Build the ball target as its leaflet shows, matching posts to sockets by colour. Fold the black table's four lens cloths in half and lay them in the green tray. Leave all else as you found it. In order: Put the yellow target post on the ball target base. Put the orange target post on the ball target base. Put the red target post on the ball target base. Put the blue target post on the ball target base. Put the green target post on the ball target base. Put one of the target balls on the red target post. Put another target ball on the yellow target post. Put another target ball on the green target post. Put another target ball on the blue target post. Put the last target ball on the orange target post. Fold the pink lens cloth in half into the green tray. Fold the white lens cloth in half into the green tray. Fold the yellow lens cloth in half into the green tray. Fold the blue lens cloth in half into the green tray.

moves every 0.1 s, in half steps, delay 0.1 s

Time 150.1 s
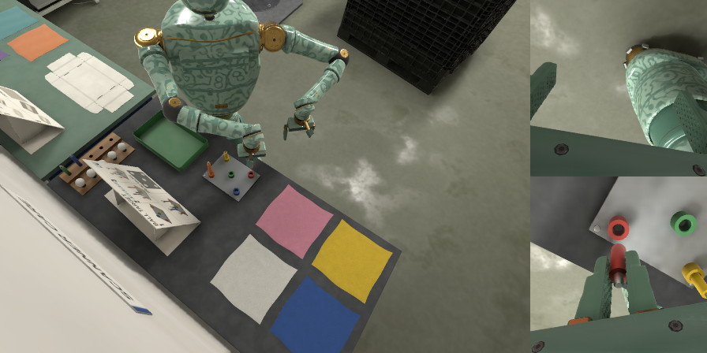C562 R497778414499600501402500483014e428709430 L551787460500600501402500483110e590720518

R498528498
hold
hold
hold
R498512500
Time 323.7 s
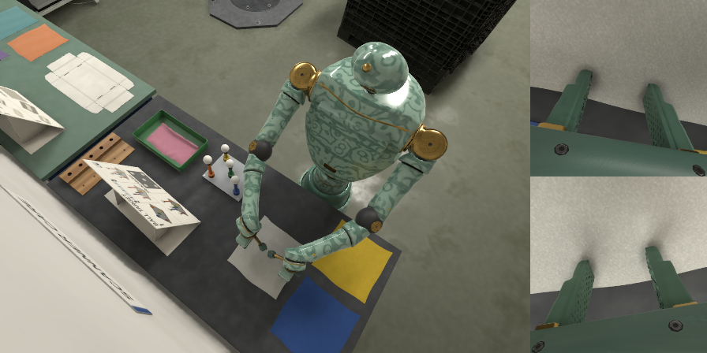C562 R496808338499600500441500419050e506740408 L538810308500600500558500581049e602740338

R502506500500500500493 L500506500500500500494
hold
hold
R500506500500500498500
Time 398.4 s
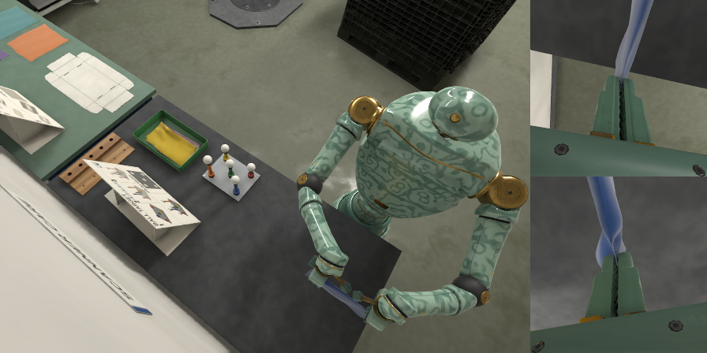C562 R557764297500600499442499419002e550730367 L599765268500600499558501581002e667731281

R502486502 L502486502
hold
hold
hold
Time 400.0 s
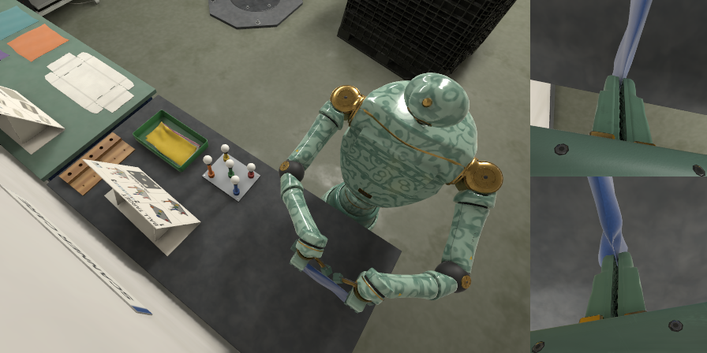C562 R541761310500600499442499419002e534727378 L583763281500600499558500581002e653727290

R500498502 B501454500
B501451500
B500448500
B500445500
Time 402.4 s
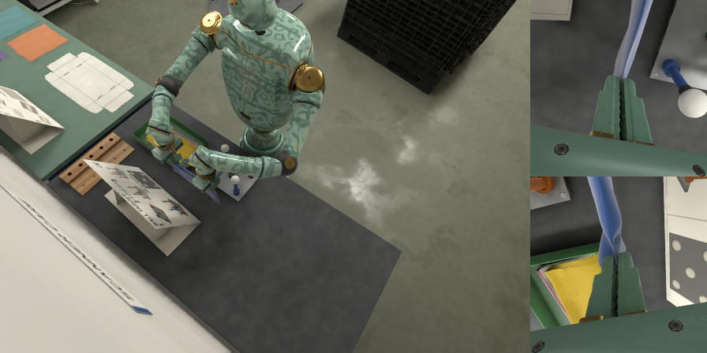C562 R413761409500600499442499419002e404727478 L454763380500600499558500581002e523727390

B501442500
B500444500
B500447500
B500451500
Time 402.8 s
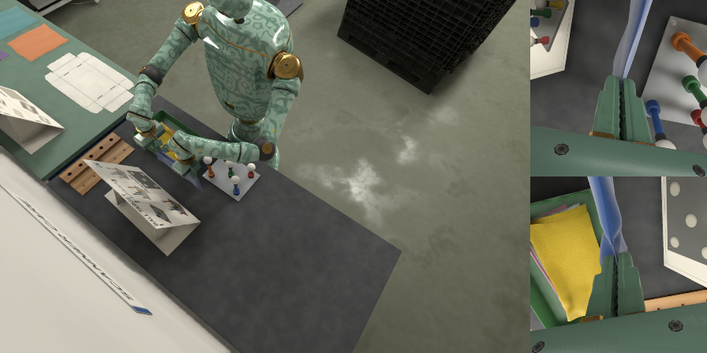C562 R396761421500600499442499419002e389727489 L438763392500600499558500581002e509727401

B500454500
B500457500
B500460500
B500464500
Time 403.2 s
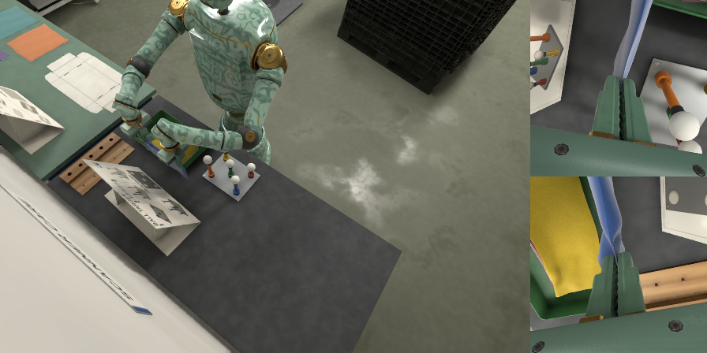C562 R379761434500600499442499419002e371727503 L421763405500600499558500581002e490727416

B500468500
B500472500
B500476500
B500481500
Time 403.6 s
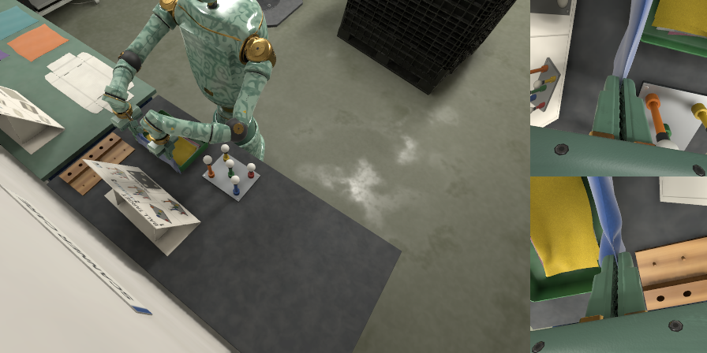C562 R371761441500600499442499419002e363727509 L413763412500600499558500581002e482727422

B500485500
B501489500
B501493500
hold
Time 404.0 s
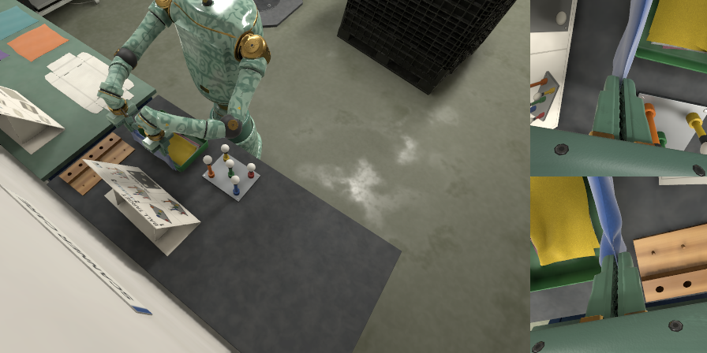C562 R366761445500600499442499419002e358727513 L408763415500600499558501581002e477727426

hold
hold
hold
hold
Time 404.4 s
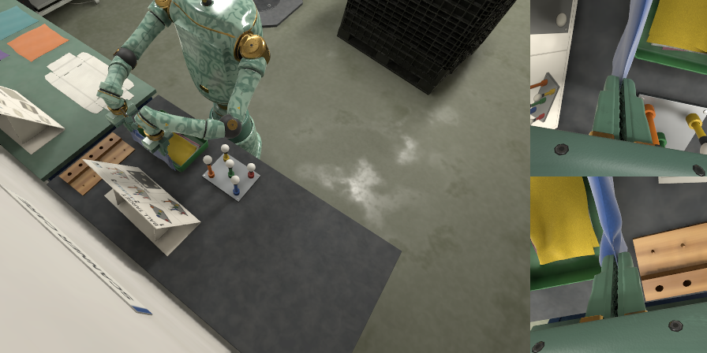C562 R366761445500600499442499419002e357727514 L408763416500600499558501581002e476727426

hold
hold
hold
hold
R500500510 L500500510
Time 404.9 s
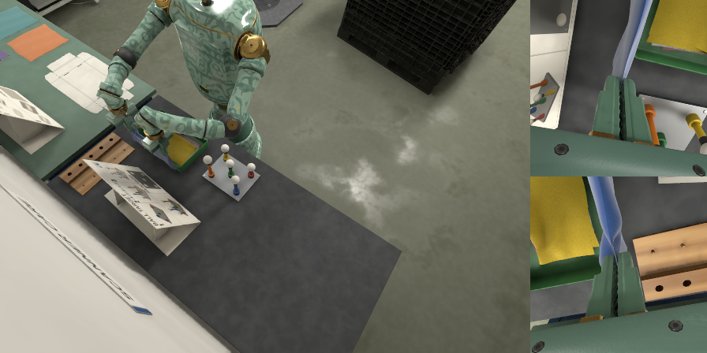C562 R366761445500600499442499419002e357727514 L408763416500600499558500581002e476727426

R498502522 L498500520
R496504532e471500525 L496502532
R496504536e466494531 L495502538
R493504537502500498500 L497504540502500500500
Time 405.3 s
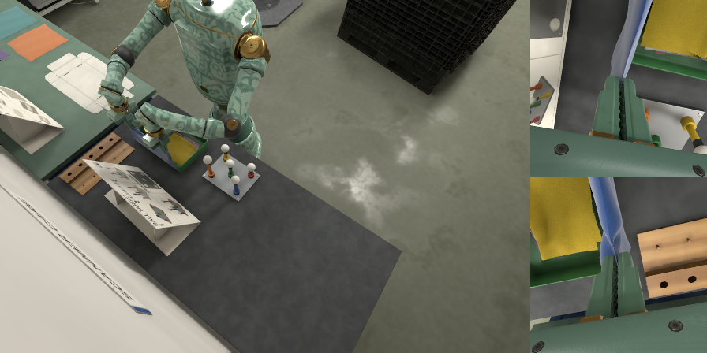C562 R365762450499600499442499419002e352728519 L407763421500600499558501581002e476727427

R495504538 L497506538
R498512532 L496512532
R498518524 L498518524
R500528514 L500526514
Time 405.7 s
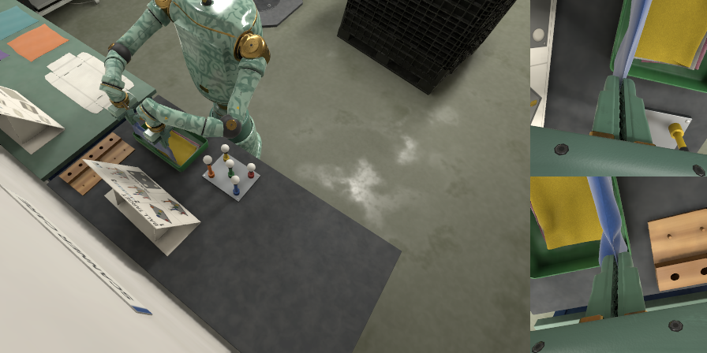C562 R364765457500600500442500419002e348729524 L406766428500600500558500582002e476729427

R501534506 L501532506
R504538503 L503536505
R504536503 L503538505
R507536507 L505536507e505534517
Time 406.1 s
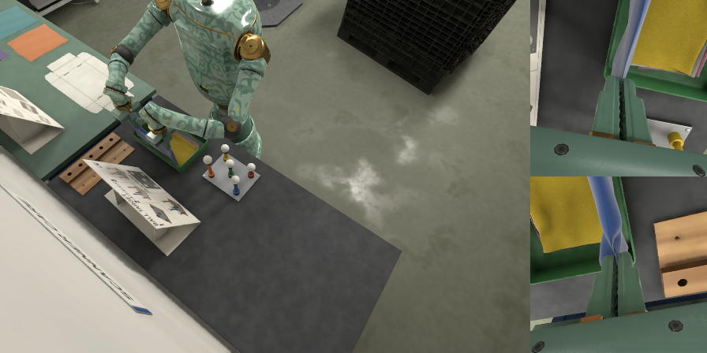C562 R364772457500600500442500419002e350735526 L407773429500600500558500581002e477734430

R508532512 L506534509
R513528519 L511528516
R516520523 L517522521
R519518528 L520518526
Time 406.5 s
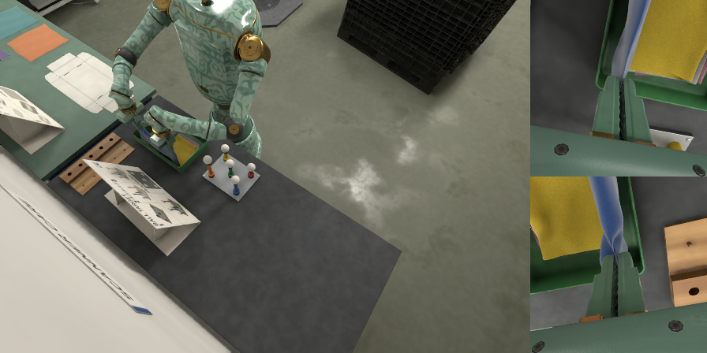C562 R367778461500600500442500419002e350739530 L409779432500600500558500582002e479740432

R521516528e500520520 L521516528
R521518528 L521518528
R517520527 L519520528
R516522525495500503500 L518522525497500504500
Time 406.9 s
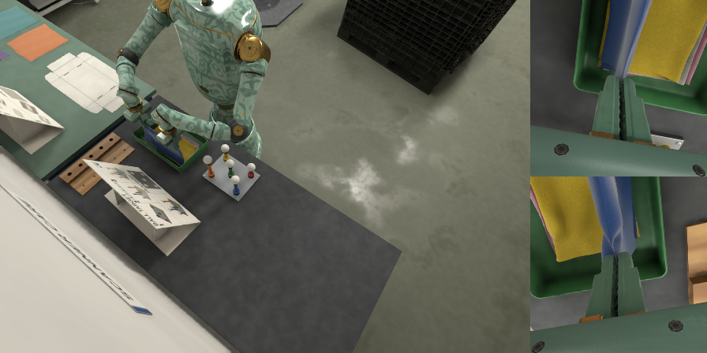C562 R370782466500600500442500419002e350742533 L412783437500600500558500581002e483742433

R518522524491500505500 L516522523493500507500
R519522522488500508500 L517524521488500508500
R517524521486500510500 L514524523486500510500
R515526521484500511500 L515526521482500511500e530534526
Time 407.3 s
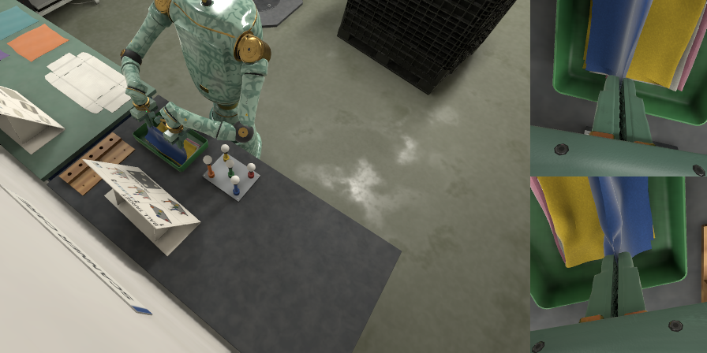C562 R374787470495600493442492419002e351747539 L416788442495600494558508581002e488747435

R513524521481500513500 L515526519481500513500e534536528
R513524519479500515500e519536544 L513524519479500515500
R513524517479500515500e526540547 L513524519479500515500
R513524517479500515500e524534547 L513524517479500515500
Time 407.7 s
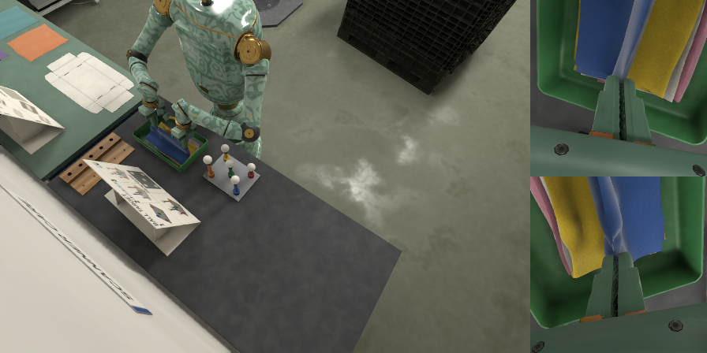C562 R376792474486597480443476421002e353754548 L418793446486597480556525579002e495754441

R513524517479500515500 L511526516479502515500
R513524517481500515500 L509522516481502515500
R510520514481500513500 L510520514483500513500
R506516509486500510500 L508516512486500510500
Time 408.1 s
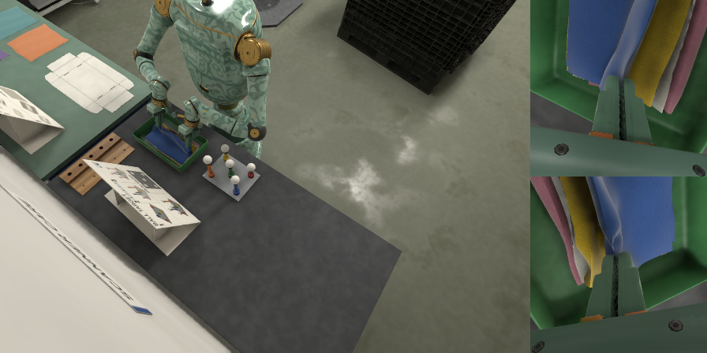C562 R379798478475590465447457427002e357760559 L421799449475591466553543574002e503758446

R507512507491498506500 L505512509488500508500
R503506505495500503500
L502502500
R500500500498500500500
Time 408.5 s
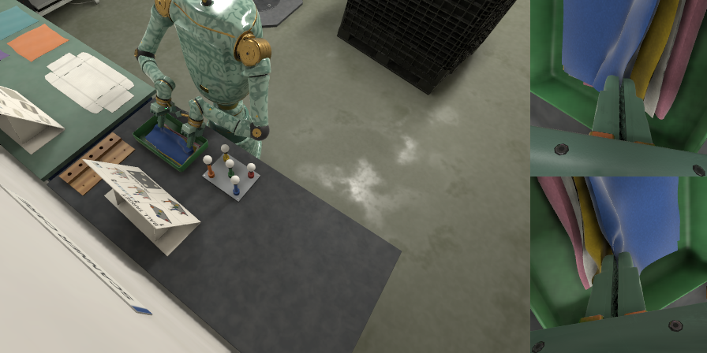C562 R380799479472588461449452429002e358761561 L422800450472588461551548571002e505759447

hold
hold
hold
R505498507 L505500507
R510498514 L510498514
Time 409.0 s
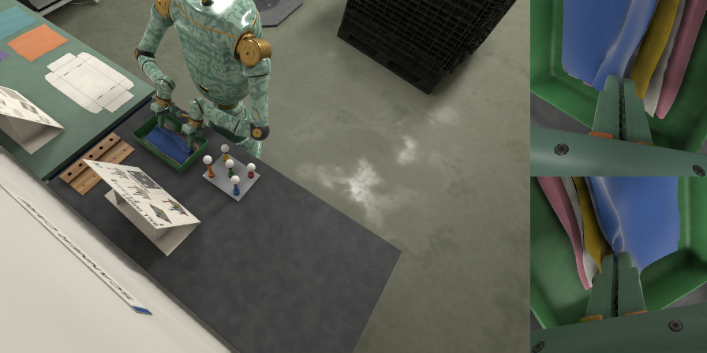C562 R380800479473588461449452429002e358761562 L422801450472588461551548571002e505759447

R513498519 L513498519
R513498519500500500526 L513498517500500500526
L508500512
hold
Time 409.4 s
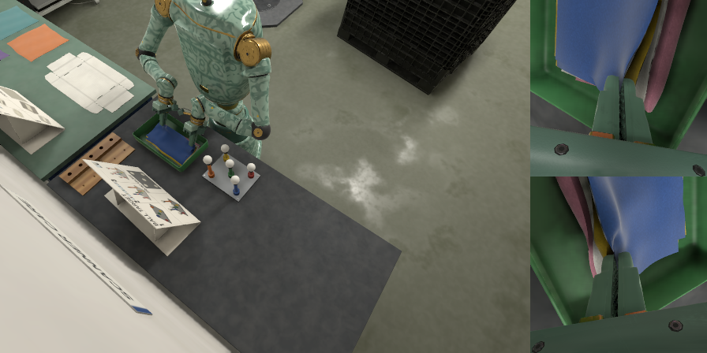C562 R382799482473588461449452429020e358761564 L424800453472588461551548571027e507760449

hold
R502498502 L502498500
R505492507 L505492505
R508486512 L508484512
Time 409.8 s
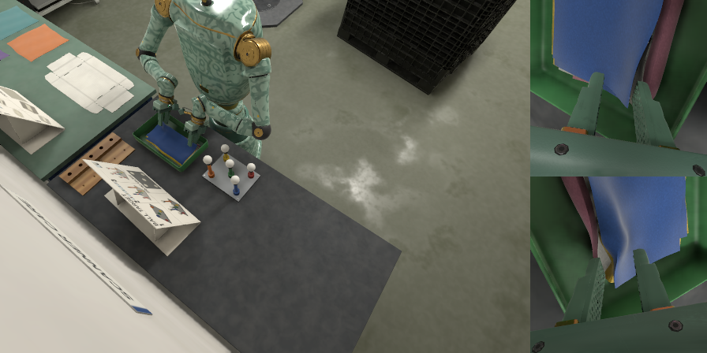C562 R383799483473588461449452429028e359762564 L425800454472588461551548571028e507760449

R510478514 L510478514
R512472514 L511472516
R513464517 L513464519
R513456519502500500503 L513458519500500498503
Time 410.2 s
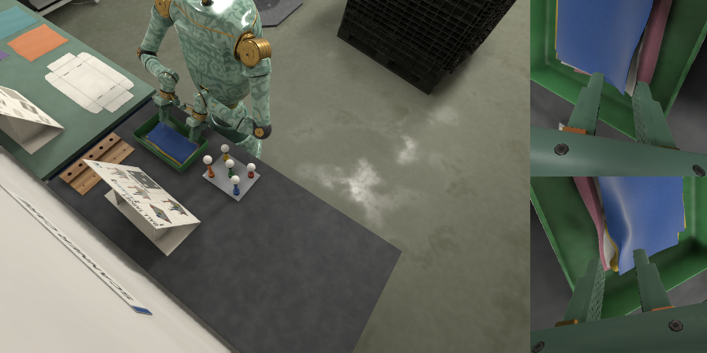C562 R385794486473588461449452429028e359762565 L427795457472588461551548571028e507761450

R508458512509500495500 L508460512507500495500
R503466505516502491503 L503466505514498488505e474508508
R500464500523502486500e502496456 L500464500521498483500e459496491
R498458498525500482504e471470436 L498456498526500480503e448472458
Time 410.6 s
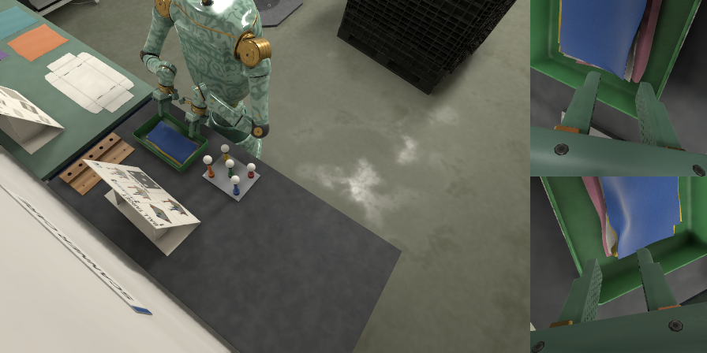C562 R386785488478593470445463425034e363764560 L428786459478593470554537576035e503763452

R497452495528498481500e436438424 L496448497528502479500e443438421
R491448492530500481505e418410423 L494444491528500479506e446410401
R481442480527502484500e420394425 L484440473526498480500e452390402
R471438467523502486504e435392434 L473434459521500483504e458386415
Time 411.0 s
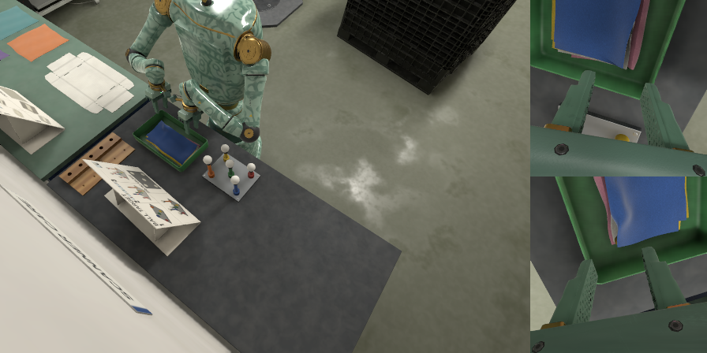C562 R385774485491599488443485420043e348747545 L426775457491599488558515580044e492747435

R467438458519502487500e451398445 L468434452516500489500e465394435
R467442456514500488500e467416456 L468440454514500490500e471416458
R472452463510500492500 L472452461511498494500
R480466474507500495500 L481466472509500495500
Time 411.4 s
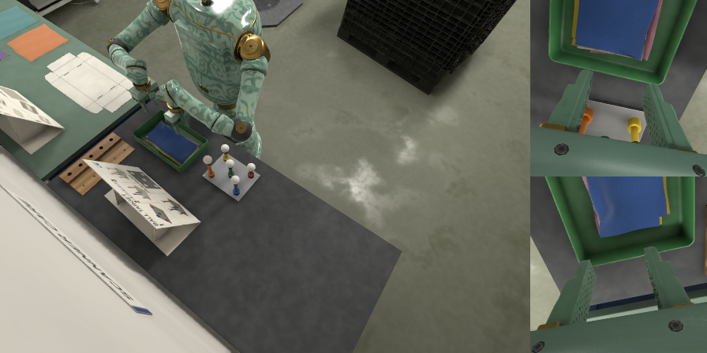C562 R378763477499600499442498419047e341730535 L420763447499600498558502581048e485729425

R490482486 L490480486
R497494495500500498503
hold
hold
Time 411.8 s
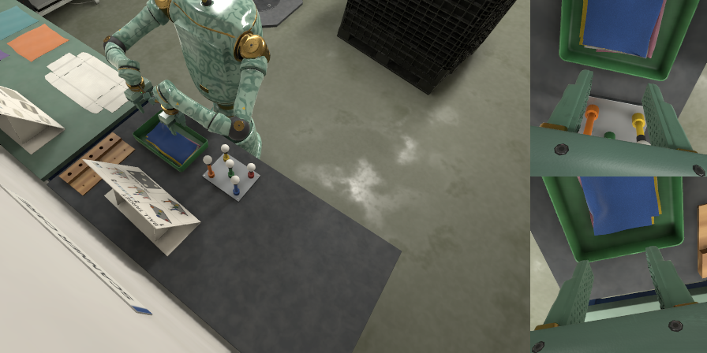C562 R377760475500600500442500419050e341728533 L418760445500600500559500581048e484727424

hold
hold
R510492514500500502537 L510492514500498500540
R518484525500500502540 L518486525500500500540
R517484527500500500530 L520484526500500500540
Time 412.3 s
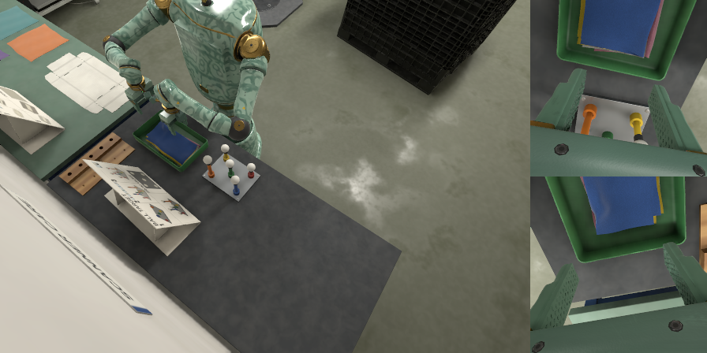C562 R378760477500600500442500419091e340727534 L420760447500600500558500581074e484726424

R515488521 L515488519500500500522
R508494512 L508494512
hold
hold
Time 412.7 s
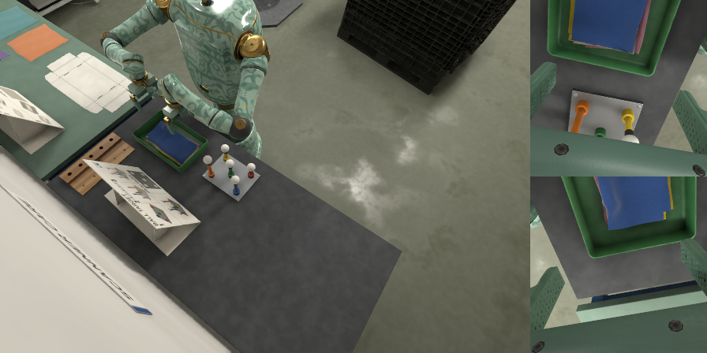C562 R381757480500600500442500419110e338724535 L422758450500600500558500581110e486723422

hold
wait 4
B499502500
B497505500
B495509500
